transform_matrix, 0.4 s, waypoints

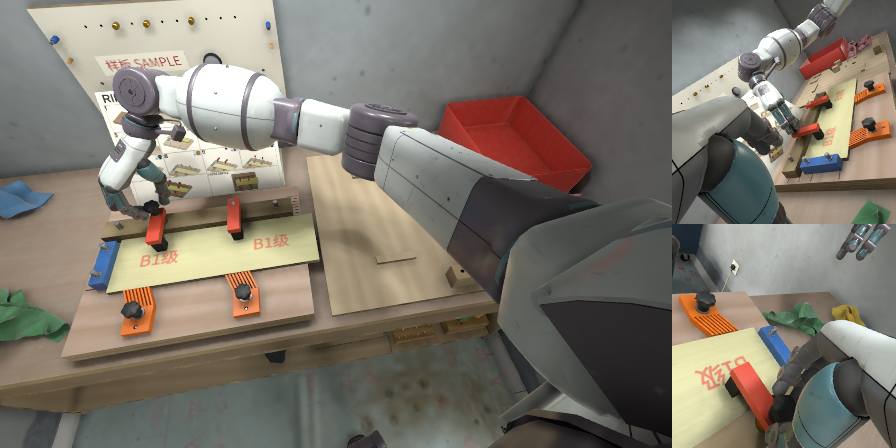R 730 145 134, 1 0 -100, -24 97 0, 31, tips 22 32 154, 34 84 155, 9 84 154. L 636 511 242, 9 -33 -94, -22 91 -34, 119, tips 21 14 152, 30 -130 154, 6 -130 154. Base. Head -27 54. Camera 144 -34 654, 53 -27 -81, -46 -89 0
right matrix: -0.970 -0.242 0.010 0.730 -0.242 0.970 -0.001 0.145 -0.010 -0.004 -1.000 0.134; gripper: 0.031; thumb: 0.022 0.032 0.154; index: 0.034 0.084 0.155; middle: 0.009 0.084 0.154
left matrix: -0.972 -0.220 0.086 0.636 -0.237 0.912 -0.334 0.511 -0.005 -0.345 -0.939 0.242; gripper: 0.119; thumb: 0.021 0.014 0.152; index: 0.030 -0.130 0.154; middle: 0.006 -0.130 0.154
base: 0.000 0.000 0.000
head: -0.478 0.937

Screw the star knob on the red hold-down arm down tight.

right matrix: -0.854 -0.520 -0.001 0.730 -0.520 0.854 0.002 0.146 0.000 0.002 -1.000 0.134; gripper: 0.010; thumb: 0.022 0.037 0.153; index: 0.034 0.080 0.155; middle: 0.009 0.079 0.154
left matrix: -0.972 -0.220 0.086 0.636 -0.237 0.912 -0.335 0.511 -0.005 -0.346 -0.938 0.241
head: -0.477 0.937
